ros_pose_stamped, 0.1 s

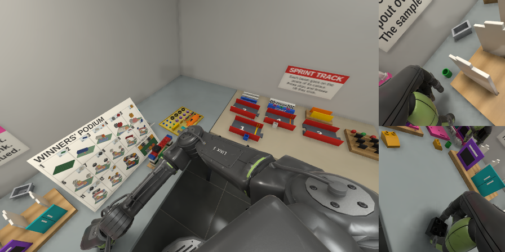R 294 182 799, 0 0 -100, 38 92 0, 15, tips 16 25 124, 15 64 125, 6 45 63, -10 43 56, -22 42 51. L 444 569 837, 1 -2 -100, -99 -16 0, 28, tips 15 -17 124, 15 -76 126, 6 -44 74, -10 -40 66, -22 -39 59. Base. Camera 94 -37 1432, 62 -36 -70, -50 -87 0
right_pose: {position: {x: 0.2936, y: 0.1816, z: 0.7992}, orientation: {x: 0.195, y: 0.981, z: -0.001, w: 0.001}}
right_gripper: {position: 0.0148}
right_thumb: {thumb_x: 0.0162, thumb_y: 0.0245, thumb_z: 0.1244}
right_index: {index_x: 0.0152, index_y: 0.0641, index_z: 0.1251}
right_middle: {middle_x: 0.0063, middle_y: 0.0446, middle_z: 0.0627}
right_ring: {ring_x: -0.0102, ring_y: 0.0434, ring_z: 0.0555}
right_little: {little_x: -0.0221, little_y: 0.0420, little_z: 0.0508}
left_pose: {position: {x: 0.4443, y: 0.5688, z: 0.8374}, orientation: {x: 0.762, y: -0.648, z: 0.008, w: 0.004}}
left_gripper: {position: 0.0276}
left_thumb: {thumb_x: 0.0148, thumb_y: -0.0174, thumb_z: 0.1243}
left_index: {index_x: 0.0147, index_y: -0.0764, index_z: 0.1256}
left_middle: {middle_x: 0.0060, middle_y: -0.0436, middle_z: 0.0742}
left_ring: {ring_x: -0.0099, ring_y: -0.0401, ring_z: 0.0659}
left_little: {little_x: -0.0217, little_y: -0.0395, little_z: 0.0591}
base: {forward: 0.0000, left: 0.0000, turn_left: 0.000}

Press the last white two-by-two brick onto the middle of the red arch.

right_pose: {position: {x: 0.2932, y: 0.1822, z: 0.8131}, orientation: {x: 0.199, y: 0.980, z: -0.001, w: 0.001}}
right_gripper: {position: 0.0003}
right_thumb: {thumb_x: 0.0193, thumb_y: 0.0626, thumb_z: 0.1084}
right_index: {index_x: 0.0222, index_y: 0.0289, index_z: 0.1072}
right_middle: {middle_x: 0.0063, middle_y: 0.0444, middle_z: 0.0630}
right_ring: {ring_x: -0.0103, ring_y: 0.0437, ring_z: 0.0553}
right_little: {little_x: -0.0213, little_y: 0.0412, little_z: 0.0506}
left_pose: {position: {x: 0.4336, y: 0.5698, z: 0.8308}, orientation: {x: 0.768, y: -0.641, z: 0.009, w: 0.012}}
left_thumb: {thumb_x: 0.0148, thumb_y: -0.0169, thumb_z: 0.1243}
left_index: {index_x: 0.0146, index_y: -0.0761, index_z: 0.1256}
left_middle: {middle_x: 0.0058, middle_y: -0.0435, middle_z: 0.0742}
left_ring: {ring_x: -0.0099, ring_y: -0.0402, ring_z: 0.0661}
left_little: {little_x: -0.0215, little_y: -0.0395, little_z: 0.0591}
base: {forward: -0.0001, left: 0.0000, turn_left: 0.000}
